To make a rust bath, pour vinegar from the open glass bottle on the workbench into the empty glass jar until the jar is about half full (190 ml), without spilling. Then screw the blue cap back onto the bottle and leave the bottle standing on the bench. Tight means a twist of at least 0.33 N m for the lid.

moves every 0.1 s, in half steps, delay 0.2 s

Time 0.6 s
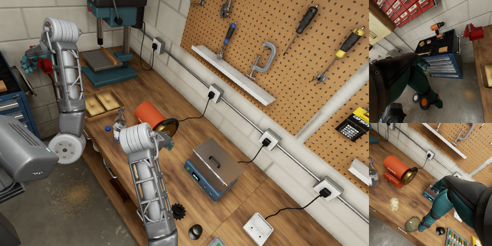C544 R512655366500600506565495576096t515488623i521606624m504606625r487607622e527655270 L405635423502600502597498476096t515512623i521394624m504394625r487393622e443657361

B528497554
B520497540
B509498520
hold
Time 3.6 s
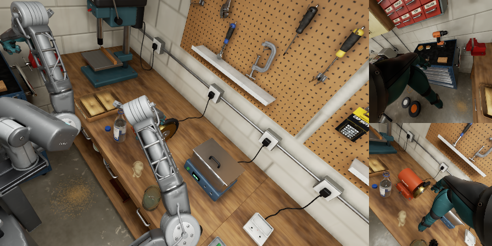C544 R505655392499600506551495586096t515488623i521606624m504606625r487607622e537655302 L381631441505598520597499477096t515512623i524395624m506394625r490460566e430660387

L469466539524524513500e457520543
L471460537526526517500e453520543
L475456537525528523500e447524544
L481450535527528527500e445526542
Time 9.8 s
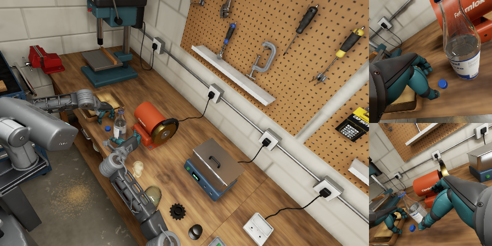C544 R480705418461544581589493546096t515490624i521604625m504604625r488605622e533710302 L450729462500600499443500418060t515490625i523415626m506416626r490460567e351696409

R482536515516508514500e466542503 Lt500504500m500498500r500500501
R490520510512506508500 Lt500507500
R496510506
hold
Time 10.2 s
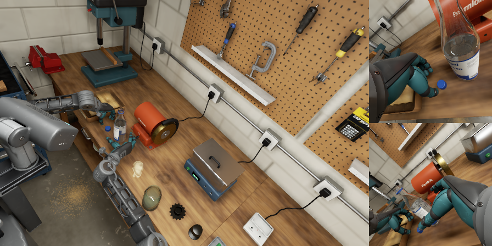C544 R475714423464526590593499538096t515490624i521603625m504604625r488604622e525722302 L450730462500600500443500418053t515486625i523418626m506419625r490460565e352697410

R500500500
hold
hold
R500506512500500502500e486512502 L502514500t500498500i500501500m500501500
R499514528t500503501i500499500r500498500e472524507 L506530500t500496500i500503500m500504500
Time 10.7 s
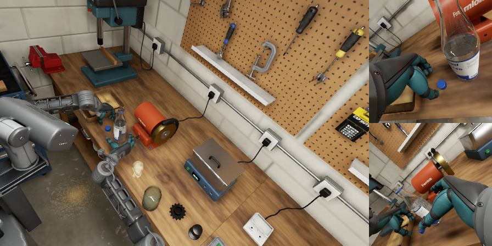C544 R474715424464523591593499537096t515490624i521603625m504603625r488604622e523724303 L450730462500600500443500418058t515490624i523417626m506417625r490460566e352697410

R496530552t500502500i500498500m500498500e459520521 L508548498t500489499i500504499m500504499r500500499
R496540570t500503500i500497500m500496500r500497500e457508535 L510554498t500496500i500504500m500504500r501500500
R494540576t500508501i500495501m500497500e457498541 L506550500t501489499i500506499m500506499r500500499
R492536572t500504500i500496500m500496500r500496500e457494543 L504542500t500501500i500502500m500502500r500500501
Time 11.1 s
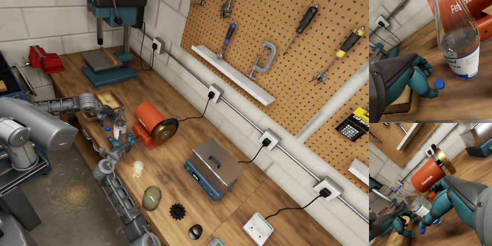C544 R474718429464523591593500537095t515492624i521601625m504603625r488602622e519727304 L451735462500600499443500418050t515485624i523420625m506420625r490460566e352698409

R488526560t500511501i500494501m500497500 L502530500502498500500t500494500i500503500m500503500r500500499
R487518548t500500499i500499499m500497500r500497500 L500522500t499504501i500499501m500499501r500500501
R489510532t500507500i500497500m500497500 L500512498500500500500
R493506520t500496499i500501499m500499500
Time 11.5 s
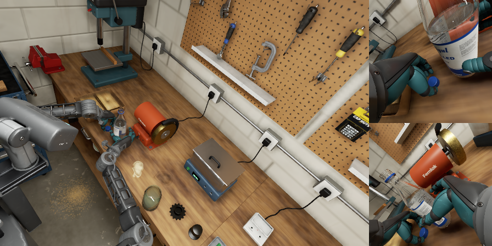C544 R473725443464522591593500537082t515500625i521595626m504598625r488598622e510726313 L452744462500600500443500418040t515479624i523425625m506424625r490460566e353701409

L500502500
R498500502i500502500 Li501499500
R500500500
Rt500507500i500494500m500495500r500495500 Lt500494500i501505500m500505500
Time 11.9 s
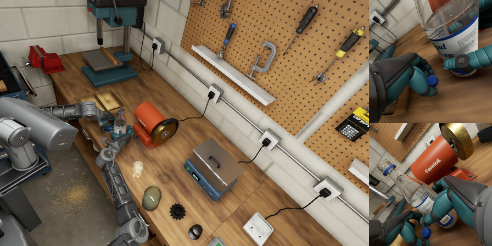C544 R471727448464522591593500537080t515500624i521595625m504596625r488597622e506725316 L452745462500600500443500418043t515482625i523425626m506424625r490460567e353702408

Ri500495500
Rt500507500i500495500m500495500r500495500 Lt500494500i500506500m500505500
Rt500506500i500495500m500495500r500495500 Lt500495500i499506500m500505500
Rt500506500i500495500m500495500r500495500 Lt500495500i499507500m500505500
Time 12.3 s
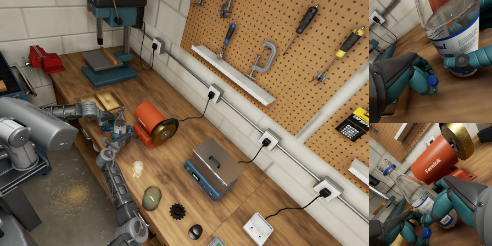C544 R471727448464522591593500537071t515505624i521591625m504592625r488592622e506725316 L452745462500600500443500418035t515477625i524428626m506428625r490460567e353702408

Rt500505500i500495500m500495500r500495500 Lt500495500i500507500m500505500
Rt499500500i500495500m500495500r500495500 Lt500499500i500503500m500501500
Rt500499500i500495500m500495500r500495500 Lt502482495i499509497m500507497r500500498
Rt500508500m500498500r500494500 Lt504466486i497517494m500514493r500500497
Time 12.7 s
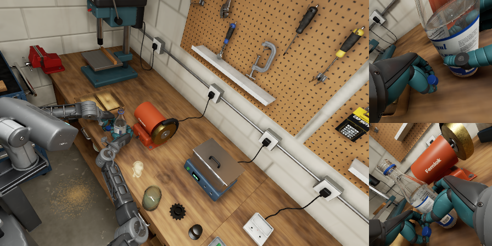C544 R471727448464522591593500537061t515509624i521585625m504585625r488585622e506725316 L452745462500600500443500418027t515475625i524433626m506433626r490460567e353702408

Rt502528497i500488499m500495499r500496500 Lt506456478i497523491m499520490r500500497
Rt503544490i500479497m500490498r500495499 Lt506459479m499519491r500500497
Rt504547486i499476495m500488497r500494499 Lt506459479i496525490m499520491r500500497
Rt504547485i499474495m500485497 Lm500520491r500500497
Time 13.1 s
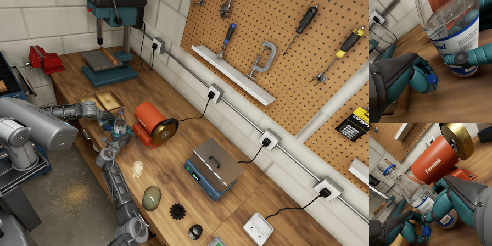C544 R471727448464522591593500537058t515510624i521583625m504584625r488584622e506725316 L452745462500600500443500418022t515470624i525433626m505434624r490460563e353702408

Rr500493500 Li496526490r500500497
hold
Rt503546485 Lr500499497
hold
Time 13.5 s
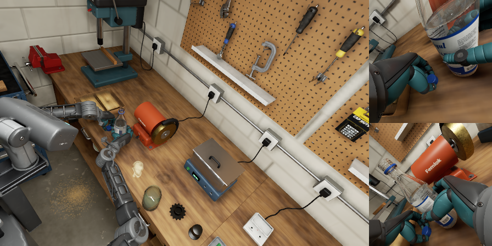C544 R471727448464523591593500537056t516512625i521583625m504584625r487584621e506725316 L452745462500600500443500418022t514470624i525433626m505435625r490460559e353702408

hold
R500490500 L500494498r500499499
R502480498 L500482498
R506460494500500500500e516484502 L502462500500496500500t507462482i494524491m500518492r500499499
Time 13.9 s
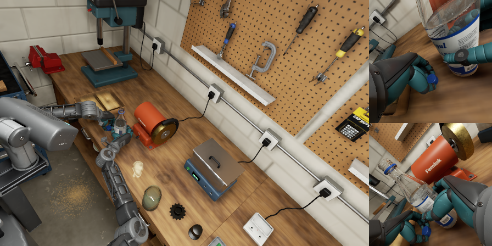C544 R471727448464523591593500537056t516512625i521583625m504584625r487584622e506725316 L452745462500600500443500418021t514470624i526433626m505435625r490458557e353702408

R514440488500498496500e530476499 L502444502500492500500t506469487i494520493m501514494r499499499
R529426473500496492500e548474487 L502432502500484500500t505471488m501513495
R545428455498496490500e565474472 L500426500500476500500i497520493
R560430442496494488500e577472458 L502422500500466500500
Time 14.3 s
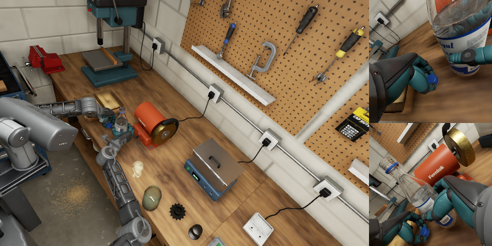C544 R473719446464524590593499537056t514512625i520582625m503584625r487584622e509723316 L452737462500600500446500416022t516471624i524432626m506435625r490457556e353700409

R568430436496494486500e584466448 L502418502500462502500
R570432432496492484500e584462442 L502418502500458502500t504468487i497521493m499515494
R572436430497492482500e582456436 L502420500500458502500t504464484i496523492m499517493
R572450430495490480500e578454428 L500420500500460502500t505460481i496525491m499518492
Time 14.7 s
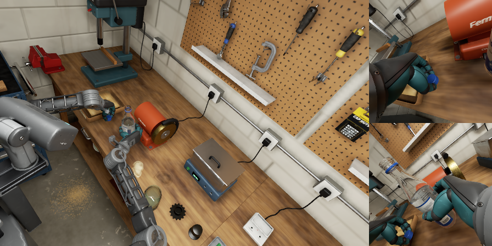C544 R485706434463529588591492540056t514512625i520582625m503584625r487584622e523717308 L452721462500600500468500405023t516471624i525433626m507435625r489457556e358695411

R574464430495490476500e572454420 L500420500500460502500t505461482i496524491
R576486432493488470500e567456410 L500420502500458500500t506461481i495525491
R576504432493486466500e559458404 L502422500500460500500t506464484i495523492m500516493
R576514432491484464500e551456399 L502426500500462502500t505465485i496522492
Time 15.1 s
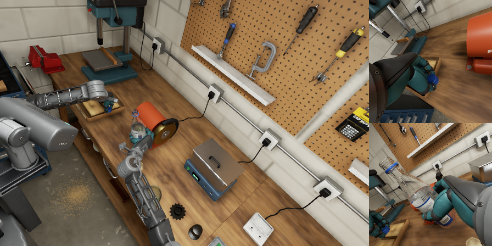C544 R499698419463538585586480547056t514512625i520582625m503584625r487584622e539709294 L452705461500600500496500400022t515471624i526433626m506435625r489457556e367689413

R574520432491484464500e541456399 L502434500500468502500t504469487i497521493m500514494
R576520432491484464500e533454399 L502452500500476502500t504470488i496520493m499513494
R576522432491484464500e525452403 L500468502500484502500e518472499
R576522432491484464500e517452406 L500486500e506482500
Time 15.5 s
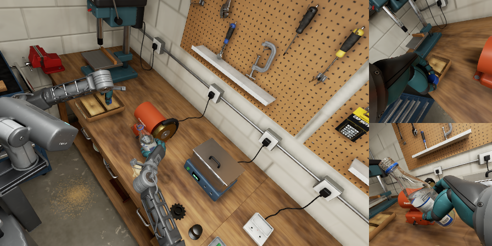C544 R514702405466552578573463557056t514512625i520582625m503584625r487584622e548701274 L452690461501600500521500402022t515471624i525433626m507435625r489457556e377681414

R574520432491484462500e509452414
R574520432489484462500e502454418 L500500500500500500500
R574522432489484464500e498454422
R574520432491484464500e494454424
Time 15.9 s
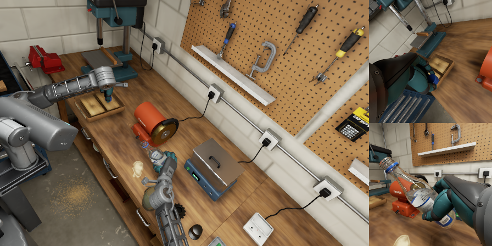C544 R528708391473566570555451567056t515511625i520582625m503584625r487584622e552692255 L452688461500600500526500404022t515471624i525433626m506435625r489457556e379678414

R572522432491484464500e490460432
R568518436491486466500e490460440
R564518442491486468500
R555516450493488470500
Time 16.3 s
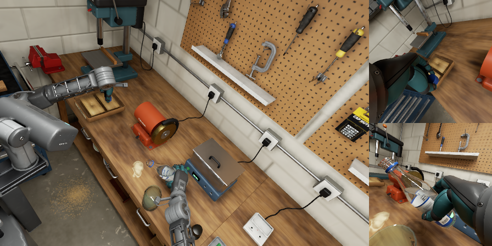C544 R543713376483576563534445576056t515511625i521582625m503583625r487583622e550683239 L452688461500600500526500404022t515471624i525433626m506435625r489457556e379678414

R543512459495490476500
R535510467495492480500r501493499
R533506471497494482500
R529504475496494484500
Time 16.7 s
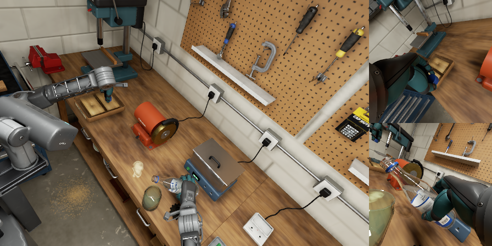C544 R554717365494581558517444581056t516511625i521582625m503583625r487583622e548676230 L452688461500600500526500404022t515471624i525433626m506435625r489457556e379678414

R523502479496494488500
R514500486
R506498494
R502496500500500498500t501547485m501487498r501493499
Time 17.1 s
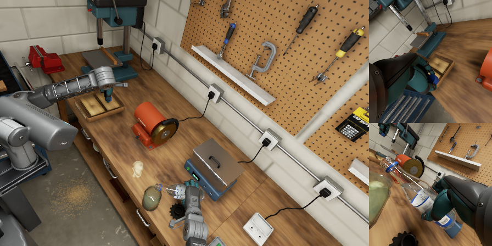C544 R559719361499583556509445583056t517511625i521582625m503583625r487582622e547676227 L452688461500600500526500404022t515471624i525433626m506435625r489457556e379678414

hold
R500494500
hold
hold
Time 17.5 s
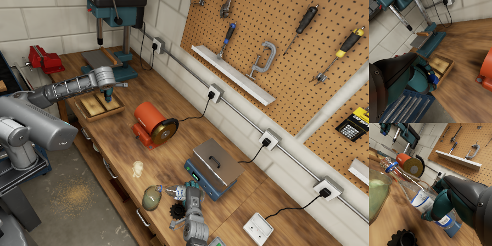C544 R559719361500583556509445583056t517511625i521582625m504583625r487582622e546677227 L452688461500600500526500404022t515471624i525433626m506435625r489457556e379678414

hold
hold
Rt500547484r501493499
R504496500
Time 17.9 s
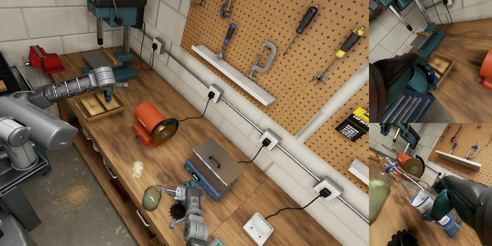C544 R559719361499583556509445583056t517511625i521582625m504583625r487582622e546677227 L452688461500600500526500404022t515471624i525433626m506435625r489457556e379678414

hold
hold
hold
hold
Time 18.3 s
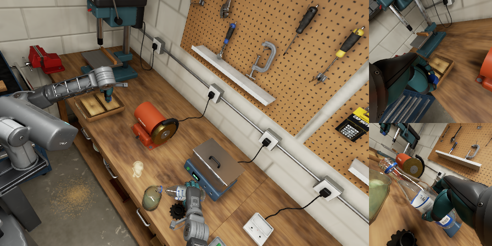C544 R560719361500583556509445583056t515511624i521581625m504583625r488583622e546677227 L452688461500600500526500404022t515471624i525433626m506435625r489457556e379678414

hold
hold
hold
hold
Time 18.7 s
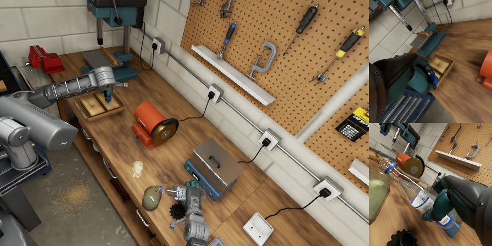C544 R559719361500583556509445583056t515511624i521581625m504583625r488583622e546677227 L452688461500600500526500404022t515471624i525433626m506435625r489457556e379678414

hold
hold
R506492498500502494500
R510488500500502488500
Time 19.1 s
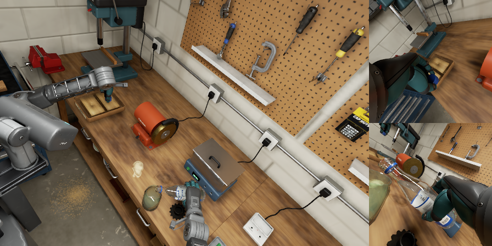C544 R559719361500583556509445583056t515511624i521581625m504583625r488583622e546677227 L452688461500600500526500404022t515471624i525433626m506435625r489457556e379678414

R512480500501504482500
R512478500501504478500
R510476500503504476500
R506478500503502478500
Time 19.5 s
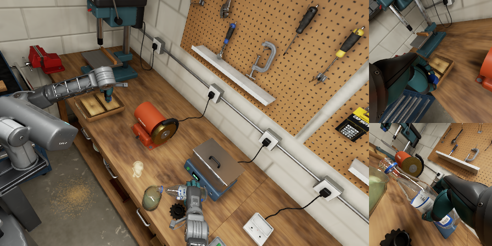C544 R561717361508583555505444583056t515511624i521581625m504583625r488583622e546676227 L452688461500600500526500404022t515471624i525433626m506435625r489457556e379678414

R502484500500500486500
R502490500500500492500
R500494500
hold
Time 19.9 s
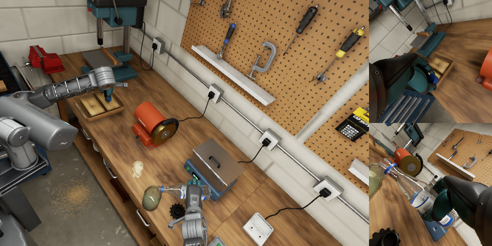C544 R563714361519581556499443582056t515511624i521581625m504583625r488583622e546677225 L452688461500600500526500404022t515471624i525433626m506435625r489457556e379678414

R500494500500500498500
R500494500
R498494500500500498500
R498494500
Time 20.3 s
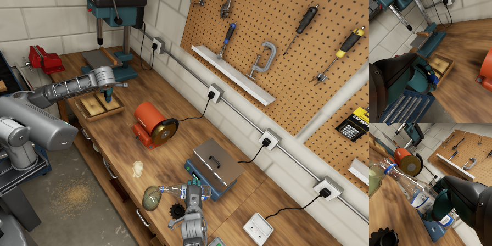C544 R563713361520580556498443582056t515511624i521581625m504583625r488583622e546677225 L452688461500600500526500404022t515471624i525433626m506435625r489457556e379678414

R500494500500500498500
R500494500500500498500 Li496521492m500512495
R500494500500500498500
R500494500500500498500
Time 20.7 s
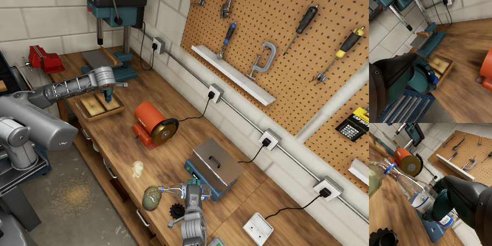C544 R563713361521580556498443582056t515511624i521581625m504583625r488583622e546677225 L452688461500600500526500404022t515471624i525433626m506435625r489457556e379678414

R500494500
R498494500500500498500
hold
R500494500500500498500
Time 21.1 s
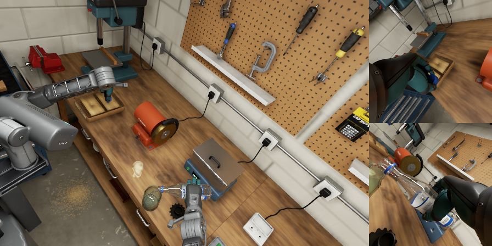C544 R563713361522580556497443582056t515511624i521581625m504583625r488583622e546677225 L452688461500600500526500404023t515471624i524433626m506435625r489457556e379678414

R500494500500500498500
R500494500
R500494500500500498500
hold
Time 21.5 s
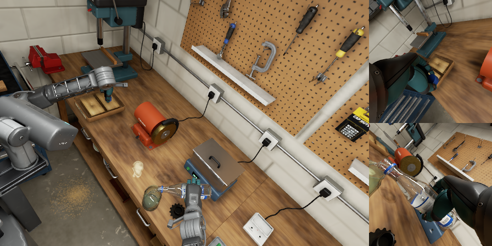C544 R563712361523579556496443582056t515511624i521581625m504583625r488583622e546677225 L452688461500600500526500404023t515471624i524433626m506435625r489457556e379678414

R500494500500500498500
R500494500500500498500
hold
R498494500500500498500
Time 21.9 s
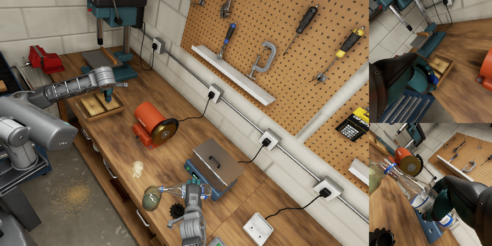C544 R563712361524579556495443582056t515511624i521581625m504583625r488583622e546677225 L452688461500600500526500404023t515471624i524433626m506435625r489457556e379678414

R498494500
R500494500500500498500
R500494500
R500494500500500498500
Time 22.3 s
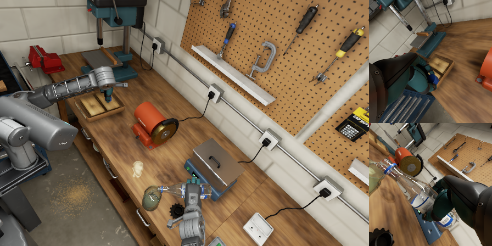C544 R563711361525579556495443582056t515511624i521581625m504583625r488583622e546677225 L452688461500600500526500404023t515471624i524433626m506435625r489457556e379678414

R498494500500500498500
hold
R498494500500500498500
hold
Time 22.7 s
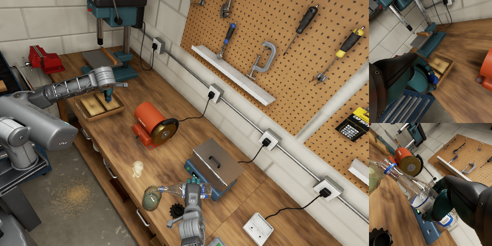C544 R563711361526578556494443582056t515511624i521581625m504583625r488583622e546677225 L452688461500600500526500404023t515471624i524433626m506435625r489457556e379678414

R500494500500500498500
R500494500500500498500
hold
hold
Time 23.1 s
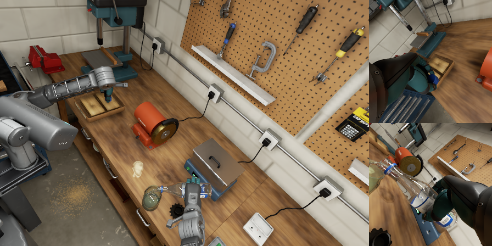C544 R563710361527578556493443582056t515511624i521581625m504583625r488583622e545677225 L452688461500600500526500404023t515471624i524433626m506435625r489457556e379678414

R502502500500500504500
R502510500500500510500 Lt503470488
R504520500499500520500
R502526500497500526500
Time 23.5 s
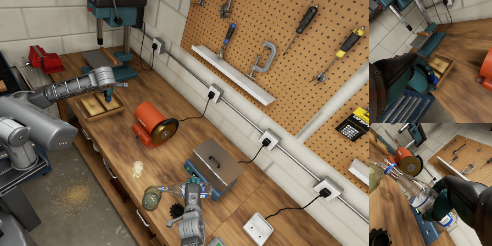C544 R563710361526578556494443582056t515511624i521581625m504583625r488583622e545677225 L452688461500600500526500404023t515471624i524433626m506435625r489457556e379678414

R502522500497500524500
R500516500497500520500
R502506500
hold
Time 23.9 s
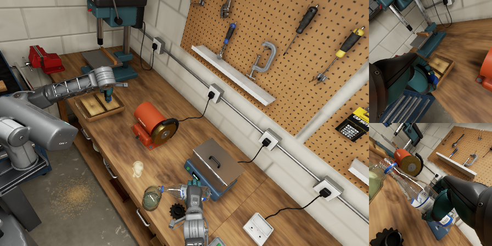C544 R563716361514582556503444582056t515511624i521581625m504583625r488583622e546677226 L452688461500600500526500404023t515471624i524433625m506435625r489457556e379678414

R500498500
hold
hold
hold
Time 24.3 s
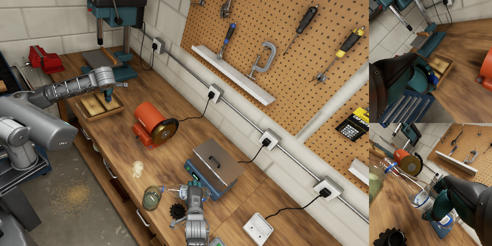C544 R563717361511583555505444583056t515511624i521581625m504583625r488583622e546676226 L452688461500600500526500404023t515471624i524433625m506435625r489457556e379678414

hold
hold
hold
hold
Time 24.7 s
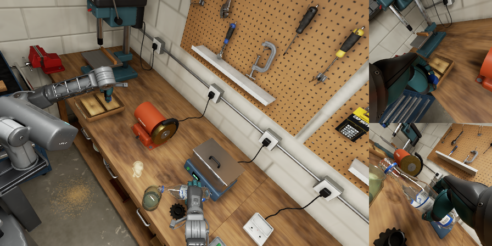C544 R563717361511583555505444583056t515511624i521581625m504583625r488583622e546676226 L452688461500600500526500404023t515471624i524433625m506435625r489457556e379678414

hold
hold
hold
hold
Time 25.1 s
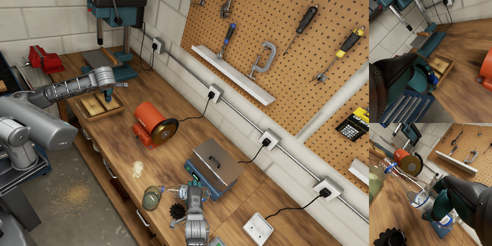C544 R563717361511583555505444583056t515511624i521581625m504583625r488583622e546676226 L452688461500600500526500404023t515471624i524433625m506435625r489457556e379678414

hold
hold
hold
hold
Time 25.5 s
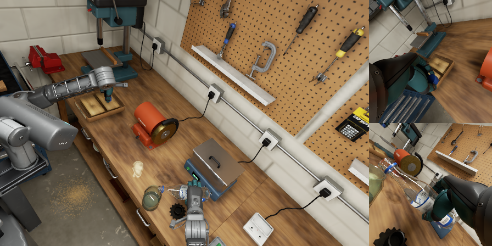C544 R563717361511583555505444583056t515511624i521581625m504583625r488583622e546676226 L452688461500600500526500404023t515471624i524433625m506435625r489457556e379678414

hold
hold
hold
hold
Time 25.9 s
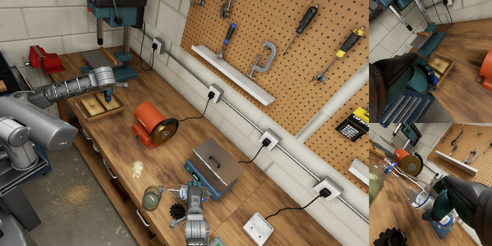C544 R563717361511583555505444583056t515511624i521581625m504583625r488583622e546676226 L452688461500600500526500404023t515471624i524433625m506435625r489457556e379678414

hold
hold
R494492506502502506500
R484488516504504512500
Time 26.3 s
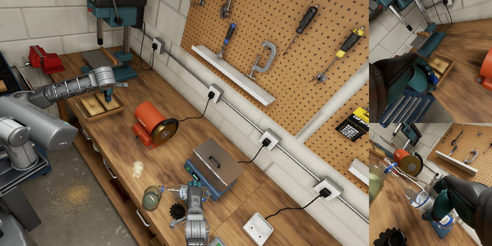C544 R563717361511583555505444583056t515511624i521581625m504583625r488583622e546676226 L452688461500600500526500404023t515471624i524433625m506435625r489457556e379678414

R469482531505508522500
R459478541507512528500
R451474549509514534500
R449472551509514536500
